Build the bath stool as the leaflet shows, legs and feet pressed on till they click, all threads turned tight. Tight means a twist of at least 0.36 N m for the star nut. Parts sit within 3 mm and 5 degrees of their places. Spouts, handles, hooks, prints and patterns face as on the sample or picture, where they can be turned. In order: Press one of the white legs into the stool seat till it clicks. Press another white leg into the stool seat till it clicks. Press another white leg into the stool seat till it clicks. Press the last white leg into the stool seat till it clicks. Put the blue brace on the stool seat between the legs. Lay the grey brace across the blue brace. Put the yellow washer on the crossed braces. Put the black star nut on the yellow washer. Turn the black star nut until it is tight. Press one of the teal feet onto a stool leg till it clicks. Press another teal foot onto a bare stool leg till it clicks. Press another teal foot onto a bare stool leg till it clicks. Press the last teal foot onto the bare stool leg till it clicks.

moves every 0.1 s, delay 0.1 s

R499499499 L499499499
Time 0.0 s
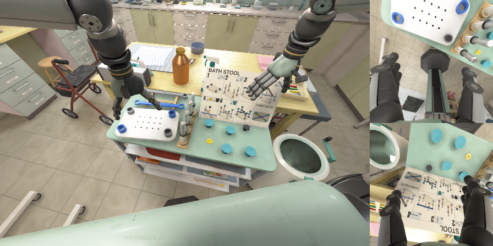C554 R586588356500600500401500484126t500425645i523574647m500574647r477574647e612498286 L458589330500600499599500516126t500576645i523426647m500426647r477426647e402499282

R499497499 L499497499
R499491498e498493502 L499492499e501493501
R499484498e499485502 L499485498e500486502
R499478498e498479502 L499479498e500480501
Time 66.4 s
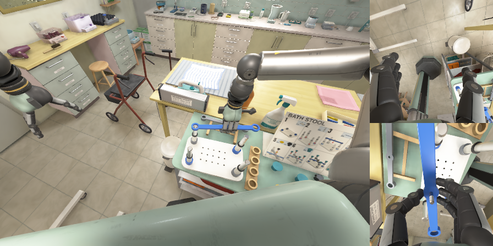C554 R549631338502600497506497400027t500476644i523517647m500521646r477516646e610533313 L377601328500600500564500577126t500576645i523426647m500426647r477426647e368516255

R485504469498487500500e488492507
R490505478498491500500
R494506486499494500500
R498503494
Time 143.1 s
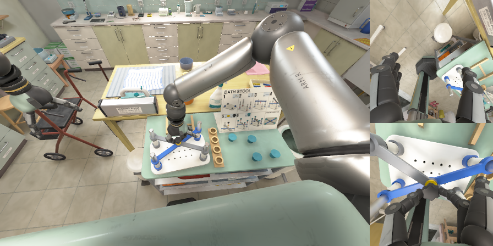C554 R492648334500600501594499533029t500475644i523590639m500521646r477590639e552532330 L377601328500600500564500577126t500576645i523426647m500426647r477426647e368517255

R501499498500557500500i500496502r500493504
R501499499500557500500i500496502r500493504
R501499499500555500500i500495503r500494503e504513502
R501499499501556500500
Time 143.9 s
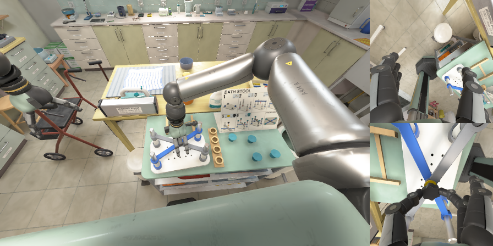C554 R492648333500600501512501401029t500475644i523581644m500521646r477579645e558546332 L377601328500600500564500577126t500576645i523426647m500426647r477426647e368517255

R500499499500557500500e498502500
R500499498500558500500e497498500
R501499499500557500500e499500500
R501499499500558500500e498500500
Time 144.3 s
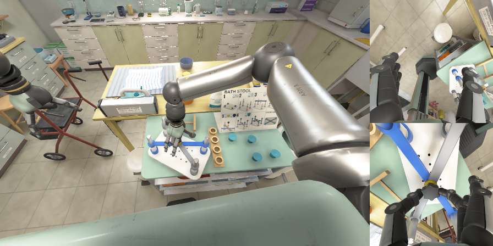C554 R491648333500600501435501424029t500475644i523581644m500521646r477579645e558547332 L377601328500600500564500577126t500576645i523426647m500426647r477426647e368517255

R501499500500558500500
R501499500500558500500e499502500
R501499499500558500500e499501500
R501499499501557500500e498497500
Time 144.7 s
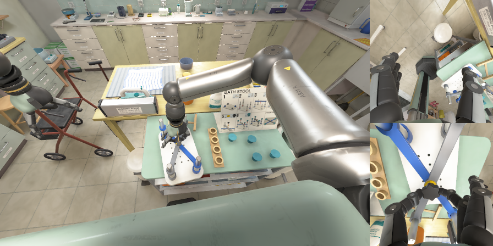C554 R491648334500600501400500498029t500475644i523581644m500521646r477579645e558547332 L377601328500600500564500577126t500576645i523426647m500426647r477426647e368517255

R501499499501557500500e498499500
R502499500500556500500t500521492m500467485r500499500
R502499499500551501500t500506498m500490497r500499500e504511500
R502499500500543500500t500499500m500500501r500501500
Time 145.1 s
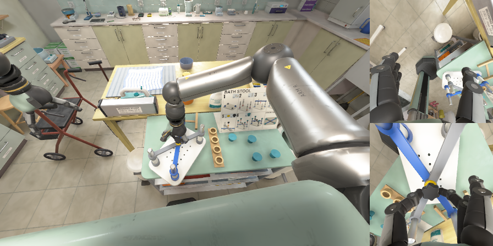C554 R491648334500600501430499572029t500475644i523581644m500522646r477578645e559548332 L377601328500600500564500577126t500576645i523426647m500426647r477426647e369517255

R501499499500526500500m500501500r500501500
R501499499500509500500
Rt500500499m500500499
Rt500497500m500502499
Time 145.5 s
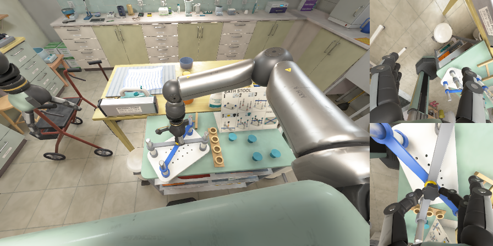C554 R491647334500600501456499590034t500472644i523581644m500524647r477579645e559549332 L377600328500600500564500577126t500576645i523426647m500426647r477426647e368516255

Rt500493500i500508495m500507499r500509495
Rt500492501i500512493m500508500r500514492
Rt500495500i500513492m500505500r500515491
R501499499500496500500t500499501i500511492r500513491
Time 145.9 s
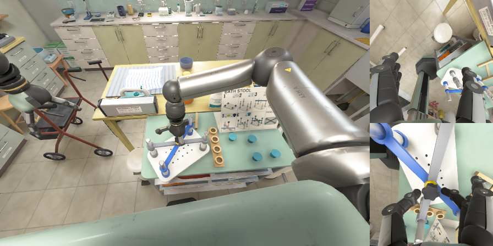C554 R491647334500600501456499590046t500466645i523590639m500531646r477588640e559549332 L377600328500600500564500577126t500576645i523426647m500426647r477426647e369516255

R501499499500480500500t500501500i500509492r500511492
R501500499500464500500i500507494
R501500498500453500500t500501500r500505496e497489500
R502499498500447500500i500506495
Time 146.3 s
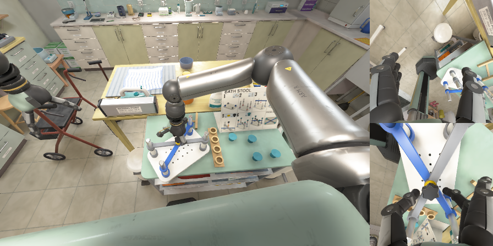C554 R491647334500600501427500568047t500466645i523598634m500531646r477601631e558547332 L377600328500600500564500577126t500576645i523426647m500426647r477426647e369516255

R502498499500445500500
R501499499500444500500e495486499
R501500499500445500500
R501499499500444500500t500502500m500499500
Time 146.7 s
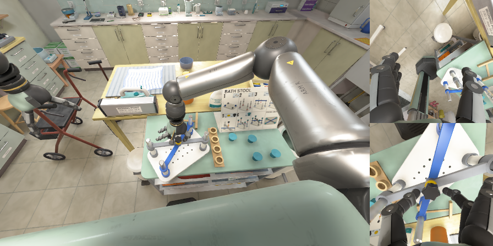C554 R491647334500600501400500503047t500467645i523602630m500531646r477602629e557542332 L377600328500600500564500577126t500576645i523426647m500426647r477426647e369516255

R501499498500444500500t500505500m500496500e494486498
R501499499500446500500
R502499499500451500500t500505500m500496500
R501499498500458500500t500505500m500496500e492488497
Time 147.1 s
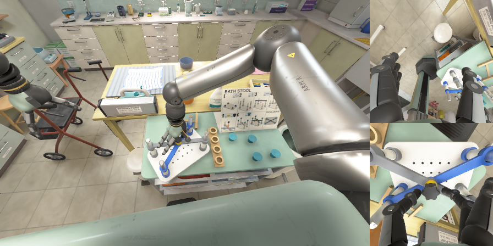C554 R492647334501600501438501422040t500470645i523602629m500528646r477602629e554535331 L377600328500600500564500577126t500576645i523426647m500426647r477426647e369516255

R501499499500477500500t500505500m500496500
R501499499t500499500m500496500
Rt500499500m500496501
Rt500502500m500499500
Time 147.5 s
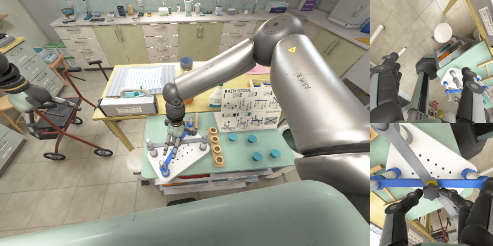C554 R492647333501600501463501407034t500472645i523602629m500524646r477602629e552533330 L377600328500600500564500577126t500576645i523426647m500426647r477426647e369516255

Rt500515496i500498502m500481494r500498501
Rt500526490i500495504m500466483r500495504
R501500499500504500500t500532485i500492506m500457475r500494505
R501500499500520500500t500530486i500493505m500458476r500494505
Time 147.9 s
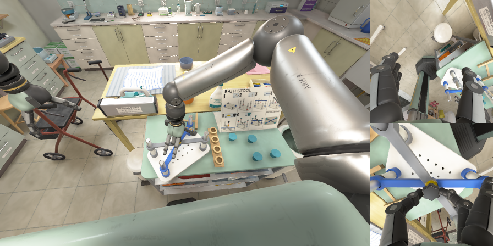C554 R492647333501600501461501408029t500475644i523598633m500522646r477598633e553533330 L377600328500600500564500577126t500576645i523426647m500426647r477426647e369516255

R501500499500537501500t500531486i500494505m500457476r500494505
R501501499500549501500i500493504r500493505e506514503
R501501500500556500500i500493504m500457476r500493505
R501502500500553500500i500493504r500494504
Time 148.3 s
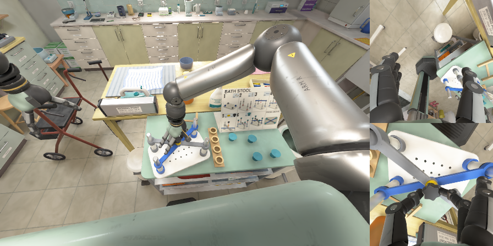C554 R491648334500600501413500451029t500476644i523589639m500522646r477591639e555538331 L377600328500600500564500577126t500576645i523426647m500426647r477426647e368516255

R502502500500545500500i500493504r500495503
R502502500500527500500i500493504
R502502499500511500500i500493504r500497502
Ri500494503r500497502
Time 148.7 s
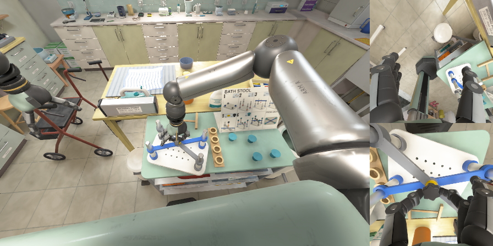C554 R491648334500600501401500489029t500476644i523582643m500522646r477586642e557542332 L377600328500600500564500577126t500576645i523426647m500426647r477426647e368516255

hold
R502502499500504500500r500499500
R502502499500515500500e498502500
R501502499500526500500
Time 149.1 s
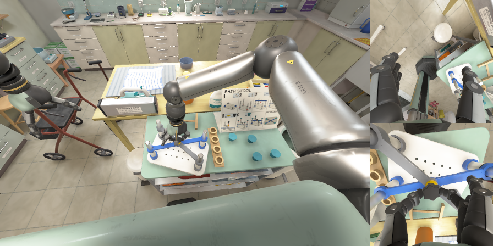C554 R491647334500600501400500499029t500476644i523578645m500522646r477583643e557542332 L377600328500600500564500577126t500576645i523426647m500426647r477426647e369516255

R501502499500534499500r500498501
R501502499500539500500r500496502
R502502499500537500500
R502502499500531500500
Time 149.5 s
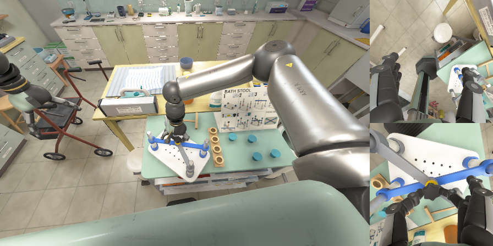C554 R491647334500600501412500547029t500476644i523578645m500522646r477581644e558546332 L377600328500600500564500577126t500576645i523426647m500426647r477426647e369516255

R502502499500519500500
hold
Rr500498500
hold
